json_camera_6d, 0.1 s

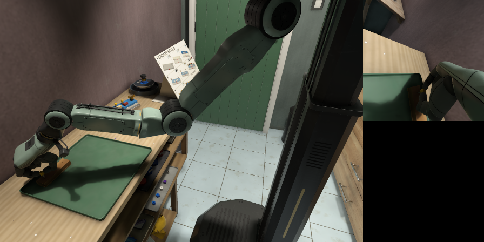R -478 179 747, -9 68 73, -92 23 -33, 1, tips 22 41 129, 24 68 131, 8 53 80, -13 49 72. Base. Camera 585, -2 -84 -54
{"arm": {"position": [-0.478, 0.179, 0.747], "rotation": [0.392, 0.697, -0.600, -0.915, 0.229, -0.332], "gripper": 0.001, "thumb": [0.022, 0.041, 0.129], "index": [0.024, 0.068, 0.131], "middle": [0.008, 0.053, 0.080], "ring": [-0.013, 0.049, 0.072]}, "base": [0.000, 0.000, 0.000]}

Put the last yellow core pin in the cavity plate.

{"arm": {"position": [-0.479, 0.170, 0.741], "rotation": [0.392, 0.697, -0.600, -0.915, 0.229, -0.332], "gripper": 0.000, "thumb": [0.023, 0.043, 0.128], "index": [0.025, 0.065, 0.130], "middle": [0.008, 0.053, 0.080], "ring": [-0.013, 0.049, 0.072]}, "base": [0.000, 0.000, 0.000]}
